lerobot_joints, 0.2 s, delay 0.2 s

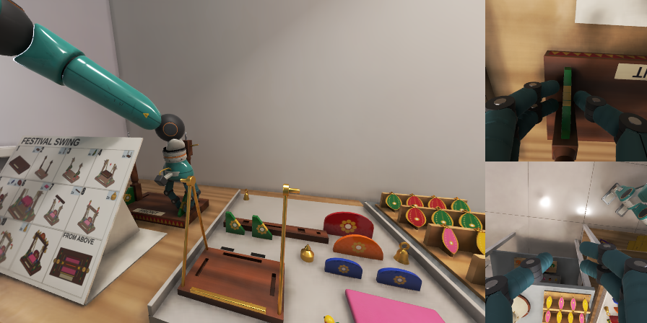R joints 5 146 -4 104 -35 70 55, 363 -407 327, 1 1 -100, -65 76 0, 29, tips 0 -24 145, 12 23 146, -12 23 147. L joints 70 103 -90 106 -90 51 141, 366 525 54, 12 7 -99, -51 86 0, 16, tips 0 17 145, 12 -15 146, -12 -15 146. Torso joints 476. Base. Head 46 11. Camera 173 67 284, 68 70 -20, 72 -70 0
{"right_j1.pos": 5.1, "right_j2.pos": 146.3, "right_j3.pos": -4.3, "right_j4.pos": 103.9, "right_j5.pos": -34.7, "right_j6.pos": 70.4, "right_j7.pos": 55.4, "right_grip.pos": 23, "right_thumb_x.pos": 0.0, "right_thumb_y.pos": -23.7, "right_thumb_z.pos": 145.3, "right_index_x.pos": 11.5, "right_index_y.pos": 22.7, "right_index_z.pos": 146.3, "right_middle_x.pos": -11.5, "right_middle_y.pos": 22.9, "right_middle_z.pos": 146.7, "left_j1.pos": 69.7, "left_j2.pos": 103.5, "left_j3.pos": -90.3, "left_j4.pos": 106.5, "left_j5.pos": -90.3, "left_j6.pos": 50.9, "left_j7.pos": 141.3, "left_grip.pos": 12, "left_thumb_x.pos": 0.0, "left_thumb_y.pos": 17.3, "left_thumb_z.pos": 145.0, "left_index_x.pos": 11.5, "left_index_y.pos": -15.4, "left_index_z.pos": 146.4, "left_middle_x.pos": -11.5, "left_middle_y.pos": -15.4, "left_middle_z.pos": 146.4, "t1.pos": 476.5, "forward.pos": 0.0, "left.pos": 0.0, "turn_left.pos": 0.0, "pan.pos": 45.8, "tilt.pos": 11.5}

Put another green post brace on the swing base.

{"right_j1.pos": 5.1, "right_j2.pos": 146.3, "right_j3.pos": -4.3, "right_j4.pos": 103.9, "right_j5.pos": -34.7, "right_j6.pos": 70.4, "right_j7.pos": 55.4, "right_grip.pos": 24, "right_thumb_x.pos": 0.0, "right_thumb_y.pos": -23.9, "right_thumb_z.pos": 145.6, "right_index_x.pos": 11.5, "right_index_y.pos": 23.0, "right_index_z.pos": 146.4, "right_middle_x.pos": -11.5, "right_middle_y.pos": 23.3, "right_middle_z.pos": 146.8, "left_j1.pos": 69.9, "left_j2.pos": 103.7, "left_j3.pos": -90.1, "left_j4.pos": 106.6, "left_j5.pos": -90.2, "left_j6.pos": 51.1, "left_j7.pos": 141.2, "left_grip.pos": 16, "left_thumb_x.pos": 0.0, "left_thumb_y.pos": 18.8, "left_thumb_z.pos": 144.9, "left_index_x.pos": 11.5, "left_index_y.pos": -18.2, "left_index_z.pos": 146.5, "left_middle_x.pos": -11.5, "left_middle_y.pos": -18.3, "left_middle_z.pos": 146.4, "t1.pos": 476.5, "forward.pos": -0.2, "left.pos": 0.2, "turn_left.pos": 0.0, "pan.pos": 45.6, "tilt.pos": 11.5}
